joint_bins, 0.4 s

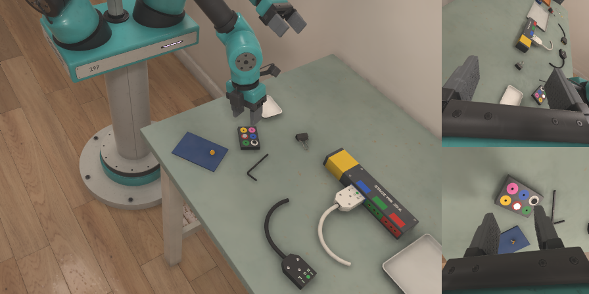R joints -31 53 99 -37 32 136, 637 86 83, 19 8 -98, 95 25 20, 50. L joints -5 18 142 22 -57 171, 523 298 224, 94 13 -31, 23 -92 32, 94. Camera 1218 -465 869, -50 41 -76, 55 83 9

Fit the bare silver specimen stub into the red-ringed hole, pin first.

130 112 155 76 102 176 135 128 128 128 128 128 128 255
